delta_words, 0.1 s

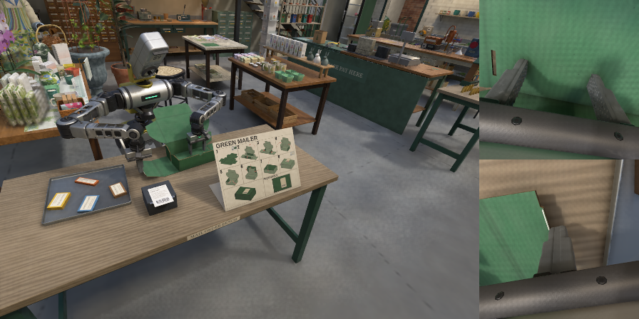R -431 765 984, -3 100 -2, -82 -4 -57, 0. L -190 791 1227, -4 100 5, -81 0 -59, 75. Base. Camera 806, 4 56 83, 100 -7 0

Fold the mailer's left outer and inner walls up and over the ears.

R right 16 up 17 away 11 tipaway 1 ccw 1 tipright 1 L right 1 down 14 tipaway 1 open 1 B500500500
